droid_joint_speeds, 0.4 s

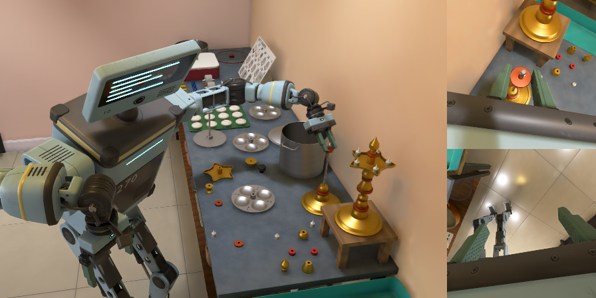R joints 17 122 20 118 124 -85 35, 373 -374 383, 0 0 -100, 0 -100 0, 110. L joints 83 80 -53 76 -67 58 -44, 568 562 278, 64 -36 -68, -50 -87 -1, 32. Torso joints 435. Base. Camera 988 -841 1169, -45 71 -54, 84 54 0

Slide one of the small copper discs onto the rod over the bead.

[0.00, 0.00, 0.00, 0.00, 0.00, 0.00, 0.00, 0.00, -0.25, -0.03, -0.15, -0.05, 0.19, -0.33, -0.26, 1.00, -0.001, 0.000, 0.000, 0.000]
